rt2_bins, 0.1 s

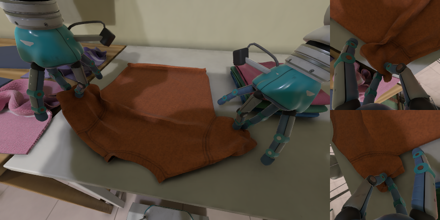R 340 -121 31, -13 36 -92, 33 -87 -38, 0, tips 0 -3 124, 75 0 122, 0 9 125, -76 0 122. L 343 238 75, 0 12 -99, -17 -98 -11, 1, tips 0 6 123, 75 0 122, 0 -9 125, -75 0 122. Base. Head 9 46. Camera 157 12 243, 69 10 -72, 15 -99 0

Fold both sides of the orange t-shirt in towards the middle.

0 128 128 128 128 128 128 255 128 128 128 128 128 128 128 128 128 128 128 128 128 124 131 130 127 131 255 128 128 128 128 128 128 128 128 128 128 128 128 128 128 128 128 128
